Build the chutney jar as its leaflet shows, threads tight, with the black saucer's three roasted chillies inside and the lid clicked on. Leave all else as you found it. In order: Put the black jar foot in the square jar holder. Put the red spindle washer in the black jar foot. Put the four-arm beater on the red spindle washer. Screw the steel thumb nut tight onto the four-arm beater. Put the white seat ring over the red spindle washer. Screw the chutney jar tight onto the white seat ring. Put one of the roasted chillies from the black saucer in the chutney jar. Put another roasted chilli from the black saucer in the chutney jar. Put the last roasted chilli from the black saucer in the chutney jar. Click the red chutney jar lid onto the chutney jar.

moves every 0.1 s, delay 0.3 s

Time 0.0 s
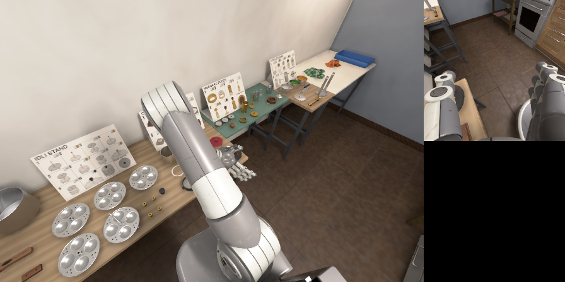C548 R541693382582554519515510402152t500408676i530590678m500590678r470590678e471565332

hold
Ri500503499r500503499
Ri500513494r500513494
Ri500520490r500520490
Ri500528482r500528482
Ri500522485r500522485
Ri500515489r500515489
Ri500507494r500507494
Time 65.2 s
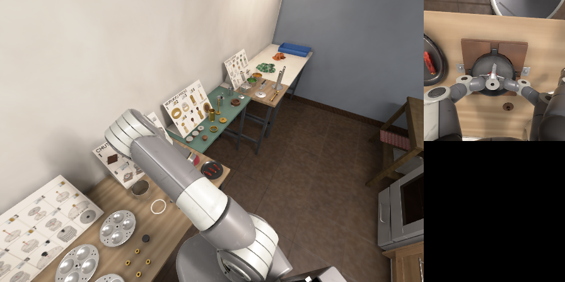C548 R467733366500600500453500412030t500472658i530625657m500526660r470625657e450578321

R502500500500452500500
R501500500499451500500
R501499501500449500500e512494509
R500499501500448500500
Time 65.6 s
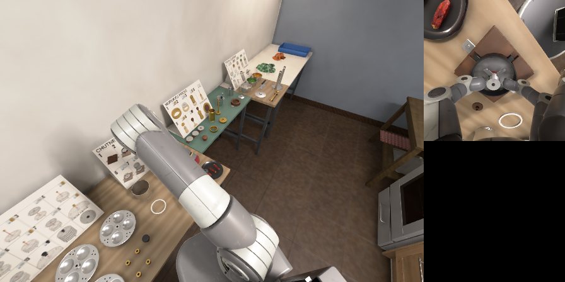C548 R468733366500600500515500401030t500472658i530625657m500526660r470625657e453576323

R501500501500448500500
R500500500500448500500
R500500501499447500500e518494512
R500500501499447500500
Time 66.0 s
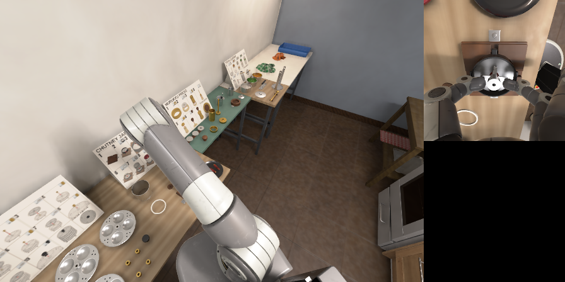C548 R468733366501600500580499440030t500472658i530625657m500526660r470625657e458574327

R500500501500448501500
R500500500500448501500
R500499501500448500500
R499499501500448500500
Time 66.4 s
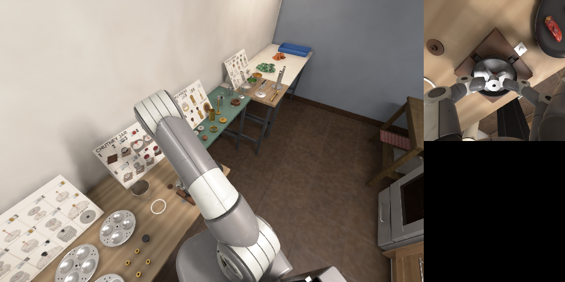C548 R468733366501600500596499528030t500472658i530625657m500526660r470625657e465572332

R499500500499462500500
R500500500499484500500
hold
hold
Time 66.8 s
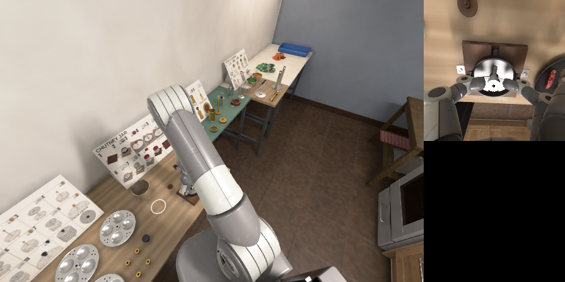C548 R468733367501600500554500584030t500472658i530625657m500526660r470625657e472570336

Rt500505500m500495500
hold
Rm500495500
Rt500499500m500495500
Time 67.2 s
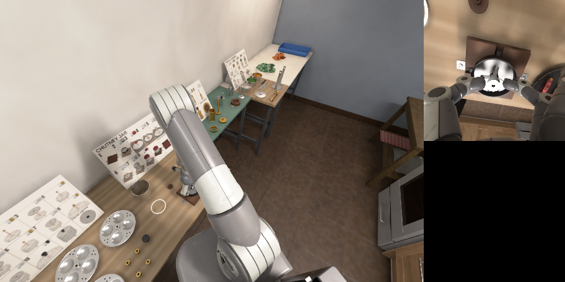C548 R468733367501600500542500591030t500472658i530625657m500526660r470625657e473570337

Rt500498500m500495500
Rt500499500m500499500
Rt500503498i500497503m500495497r500498502
Rt500507497i500493506m500490494r500494505
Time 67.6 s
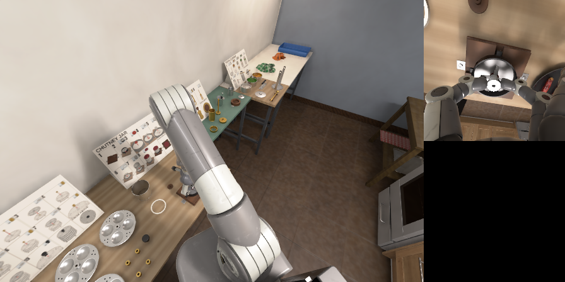C548 R468733367501600499542500591021t500475658i530625657m500520661r470625657e473570337

R500500500500505500500t500509496i500493506m500487493r500493506
R501500500501524500500i500492506r500492506
R501500499501544500500t500509496i500492506m500487493r500492506
R501500499500552500500i500492506m500487494r500492506
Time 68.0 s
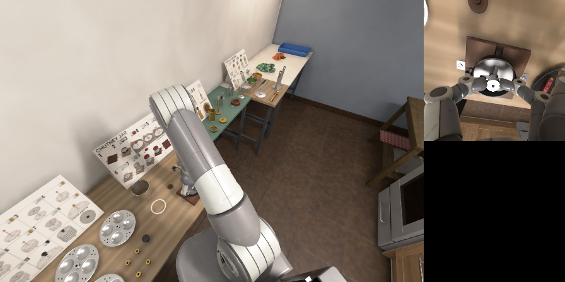C548 R468733367501600499543500590018t500476657i530621660m500518659r470621660e473570337

R500500499500552500500i500492505r500492505
R500499499500552500500i500492505r500492505
R500500499500552500500i500492505r500492505
R500500499500552499500i500492505m500486493r500492505
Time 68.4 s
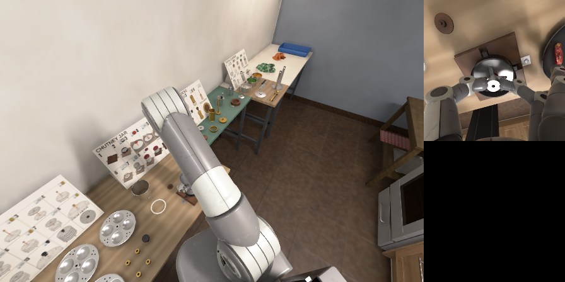C548 R468733367500600500589500545017t500477657i530612667m500517659r470612667e469571335

R499500499501552499500i500493504r500492505
R499500499501552499500
R499500499500552500500
R498500499500551500500
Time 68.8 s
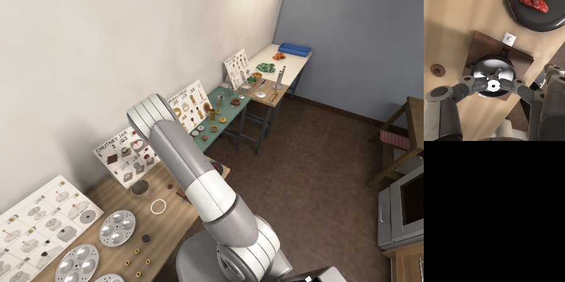C548 R468733366501600499594499467017t500477657i530602673m500518660r470603673e461573330

R498500499501550500500i500498501r500500499
R498500499501549500500
R498500500500548500500
R498501500500547499500r500497501
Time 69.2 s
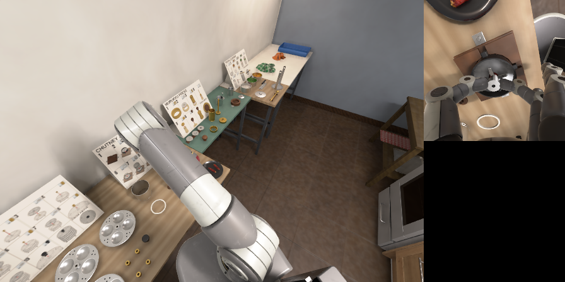C548 R468733366500600499542499409017t500477657i530599675m500518660r470598675e455575325

R498501501500547499500
R498501501500547500500
R498500501500548500500
R498500501500548500500
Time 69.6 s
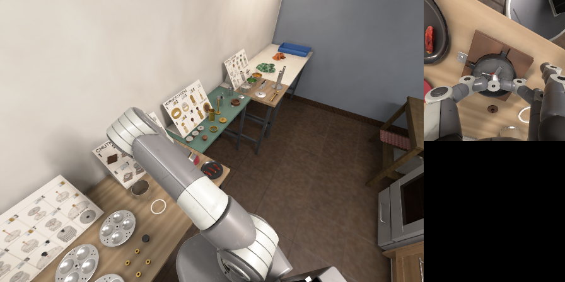C548 R468733366501600500470500405017t500477657i530598675m500518659r470597675e451577322

R498501502500547499500
R498501502500547499500
R499501502500547500500
R499500502500547500500
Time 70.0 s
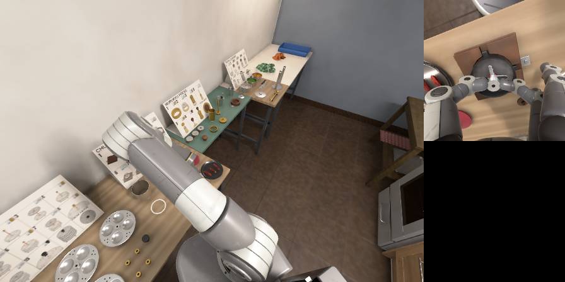C548 R467733366500600500413500450017t500477657i530598676m500518659r470595676e448579320

R499500502500548499500
R499500502500548499500
R500500502501547500500
R501500502501547500500
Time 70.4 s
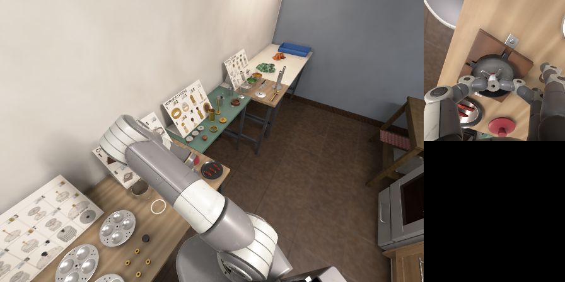C548 R467733366500600500402500521017t500477657i530598676m500517659r470595676e446580318

R501500502500548500500
R501501501500548500500
R501500501500547500500e493507495
R501500501500547500500
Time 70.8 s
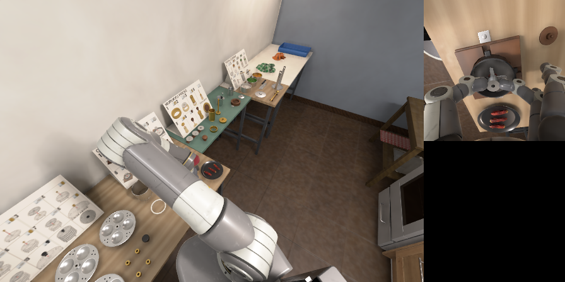C548 R467733367500600500441500581017t500477657i530598676m500517659r470595676e445581317

R500500500500542500500
R501500500500524500500
hold
hold
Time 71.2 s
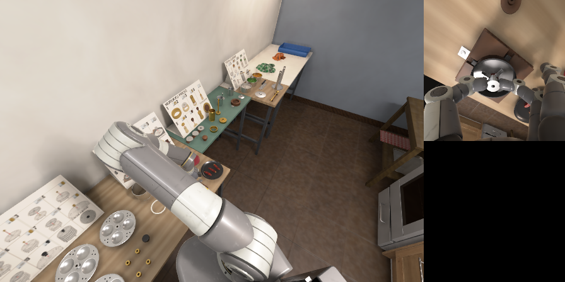C548 R468734367501600500510500600017t500477657i530598676m500517659r470595676e444583316

Rt500508497i500499500m500488495
Rt500504499m500494498
Rt500499500i500501500m500499500
Rt500498500i500501500m500501500
Rt500497500m500503500
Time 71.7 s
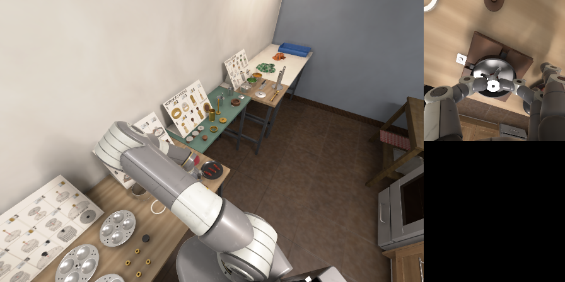C548 R468734367501600500522500597017t500477657i530597676m500517660r470595676e444583316

Rt500496500m500504500
Rt500495501i500510494m500507500r500511494
Rt500498500i500518489r500517491
Ri500520487m500503500r500517490
Rt500501500i500514490m500501500r500516490
Ri500509492r500514490
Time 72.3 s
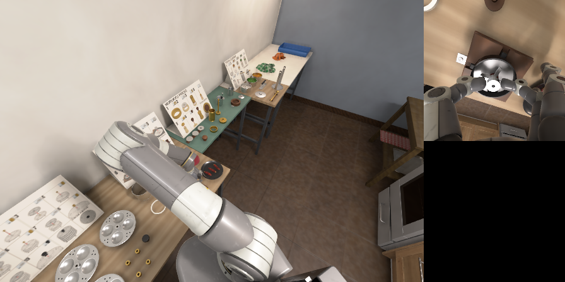C548 R468734367501600500522500598027t500472658i530599675m500522660r470597675e444583316

R500496500i500507494r500510492
R500492500r500505495
R500492500r500503497
Ri500501499r500503497
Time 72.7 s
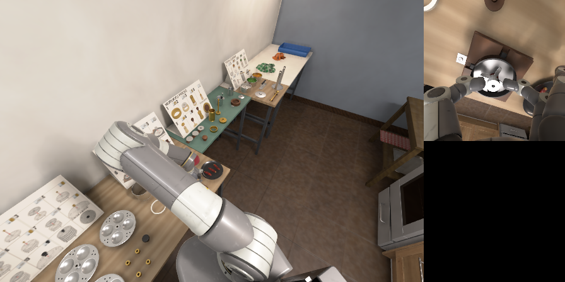C548 R468734367501600500522500598030t500472658i530619662m500525660r470619662e444583316

Rr500503497
Rr500503497
Rr500503497
R500500500500485500500r500503497
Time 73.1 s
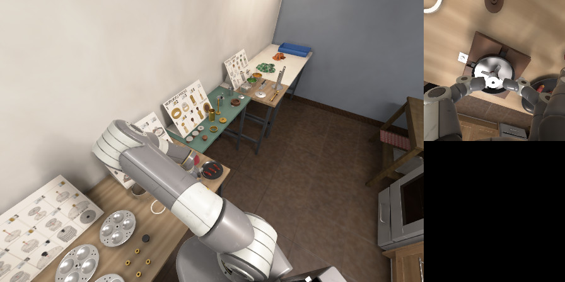C548 R468731367500600500522500597030t500472658i530624657m500525660r470620661e444581315

R499500500500465500500r500503497
R499500500500455500500r500506494e499501499
R500500500499453500500
R500500499499452500500
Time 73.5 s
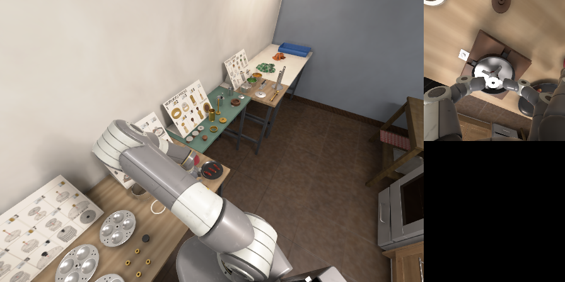C548 R468731367501600500506500600030t500472658i530625657m500525660r470618663e444581315

R499500499500452500500
R500500499500453500500
R500500499500453500500
R500500499500452500500
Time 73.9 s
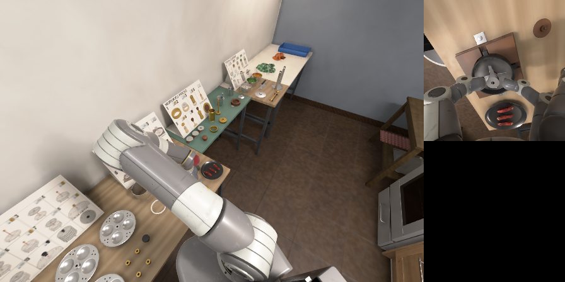C548 R467731367501600499445501583030t500472658i530625657m500525660r470618662e444581315

R500499499500452500500e501499500
R500499499500452500500
R501500499500452500500
R501500499499457500500e507495507
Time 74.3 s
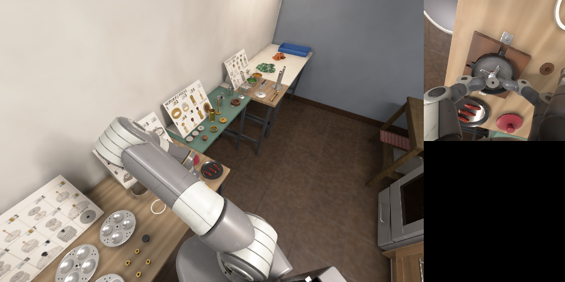C548 R467731366501600500401501516030t500472658i530625657m500525660r470619662e445580316

R501500499500475500500
hold
R500500500500500500500
hold
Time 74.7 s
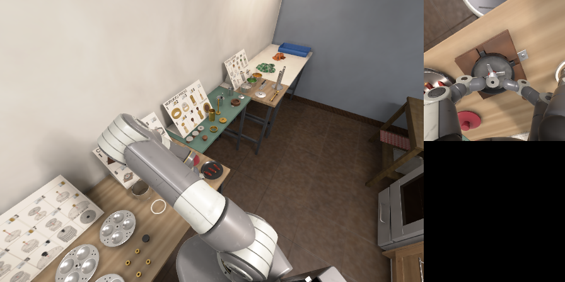C548 R467731366500600500413500452030t500472658i530625657m500525660r470619662e447579317

hold
R501500500
R501500501
R501500501
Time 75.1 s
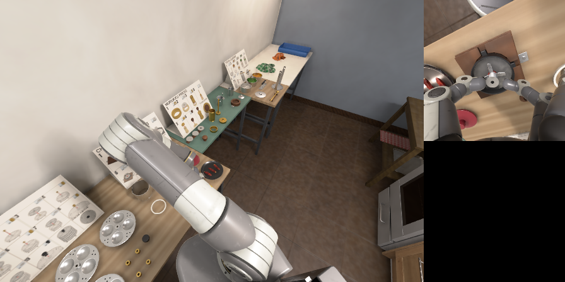C548 R467731366500600500414500450030t500472658i530625657m500525660r470619662e448578318

hold
hold
Rt500504500m500496500
Rt500505500m500495500
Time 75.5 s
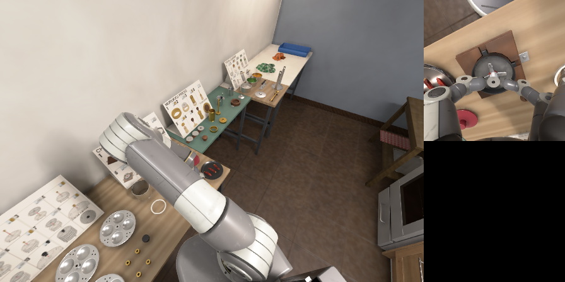C548 R468731366500600500413500450030t500472658i530625657m500525660r470619662e448578318

Rm500495500
Rt500504500m500495500
Rm500495500
Rt500498500m500495500
Rt500501499m500496498
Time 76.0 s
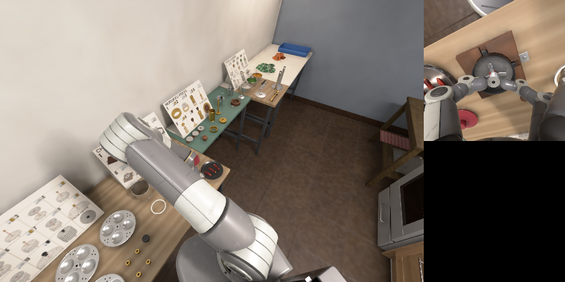C548 R468731366500600500413500450022t500476658i530625657m500521660r470619662e448578318

Rt500502498i500497503m500496497r500504497
Rt500504498i500495505m500495497r500503497
R501502500m500496498r500502498
R500504500i500498502
R500505500r500496503
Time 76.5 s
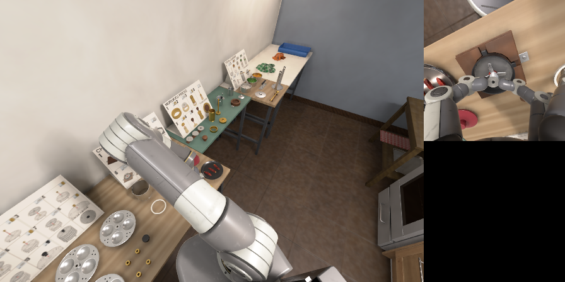C548 R468731366500600500413500450018t500476658i530624657m500517660r470619662e448578318

R500506500500503500500t500503500
R500506500500519500500
R500505500500537500500
R500505501500545500500i500499501m500494499r500498501
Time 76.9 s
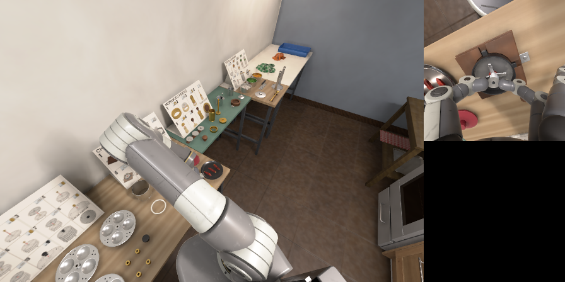C548 R468732366500600500413500450017t500477656i530621661m500518659r470620661e447579319

R500505501500546500500
R500505501500546500500t500504500i500498501m500492498r500497502
R500505501500546500500
R500505501500546500500i500499501m500491498r500497502
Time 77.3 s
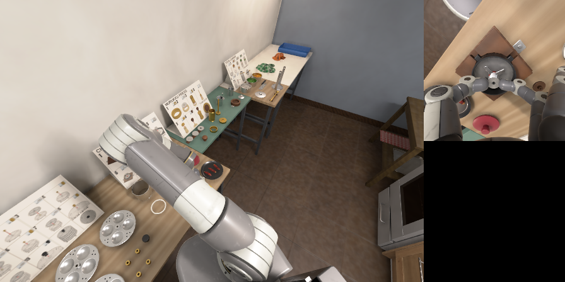C548 R468732367500600500400500494017t500478656i530620661m500518658r470617663e447580318

R500505501500546500500t500505499i500495504m500490497r500497502
R500505501500546500500
R501505501500543500500t500506498i500497502m500489496r500497502
R500505501500527501500i500498501m500488496r500497502
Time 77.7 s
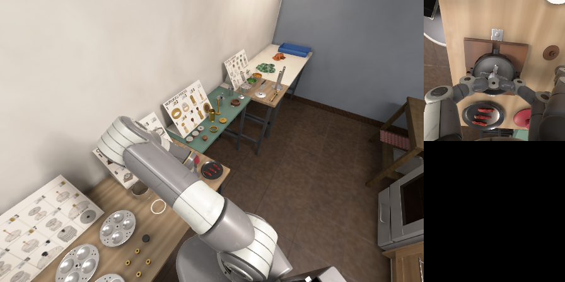C548 R468732367501600500419501559017t500478656i530618662m500518658r470614665e446580317

Rt500508498i500498501m500487495r500497502
R500504501500502500500i500496503r500497502
Ri500495503m500486494r500497502
hold
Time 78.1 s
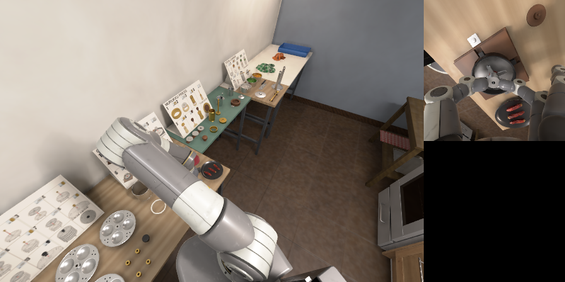C548 R468732367501600500464500593017t500477656i530614666m500518659r470611667e445581317

R500505501500504500500t500510497i500497502m500485494r500497502
R500505501500521500500i500496502m500484493r500497502
R501505501500537500500
R501505501500530500500t500511496i500496502m500483492r500497502
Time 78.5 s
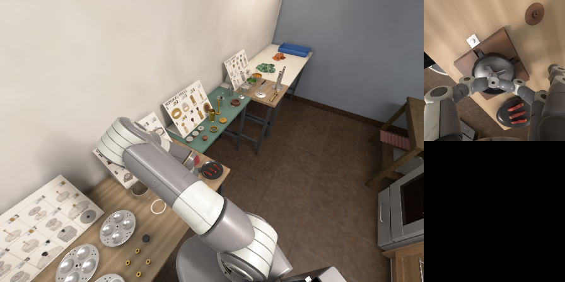C548 R468732367501600500465501594017t500477656i530608669m500518659r470608669e445581317

Rt500512495i500497501m500482491r500497502
R498505501501503500500
Rt500513495i500497502m500480490r500497501
hold
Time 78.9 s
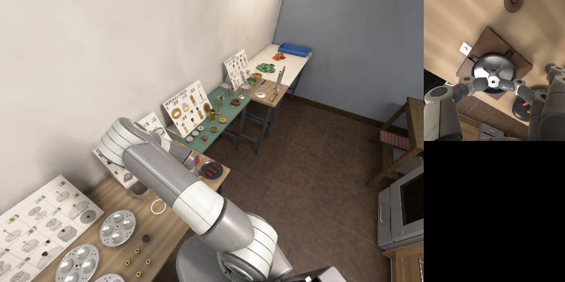C548 R469732367501600499498501600018t500477657i530604671m500518659r470605671e445581318

Rt500511496i500498501m500483492r500498501
Rt500504498i500499500m500493497r500501500
Rt500499500i500501499m500501500r500502499
Rt500498500m500502500
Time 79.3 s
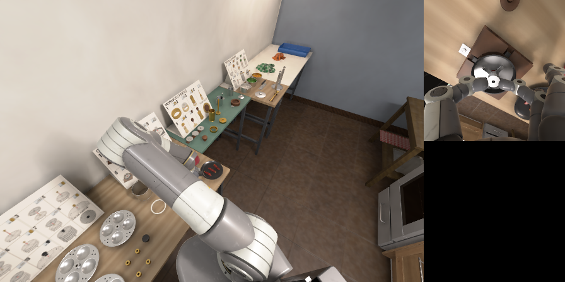C548 R469732367500600500502500600018t500477657i530601673m500518659r470600673e445581318

Rt500497500m500504500
Rt500496501m500504500
Rt500496501
hold
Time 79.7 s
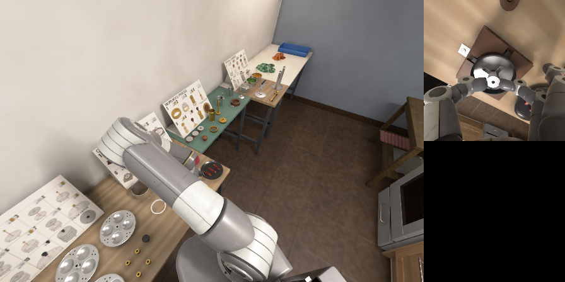C548 R469733367501600500503500600021t500475656i530601673m500519659r470602673e445581317

Rt500498500
Rt500501500i500507496m500502500r500506497
Rt500501501i500513492m500503501r500514491
R500496500i500514491r500517489
R500493500i500512492r500514490
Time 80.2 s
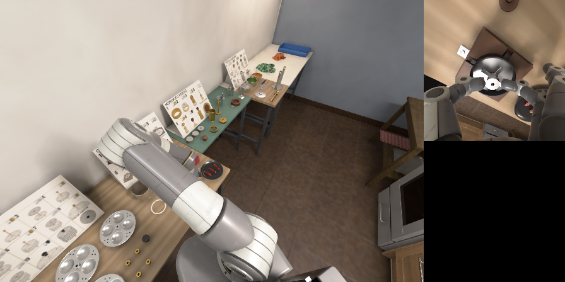C548 R468733367501600500503500600028t500471657i530601673m500523659r470602672e445582317

R500495500i500509493r500509493
Ri500507495r500505496
R500500500i500506495r500503497
Rr500502498
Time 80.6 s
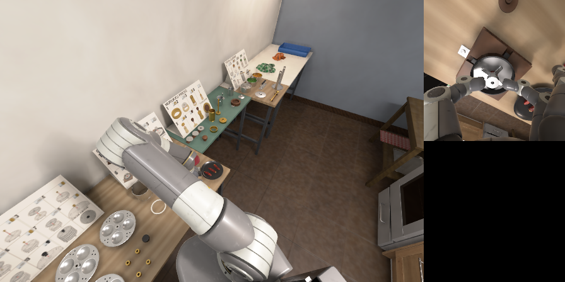C548 R468732367501600500503500600030t500472658i530615664m500525660r470619662e445581317

R500500500500498500500i500502498
R500500500500481500500r500505496e499501499
R499500500500462500500r500505496
R499500499499453500500i500501500
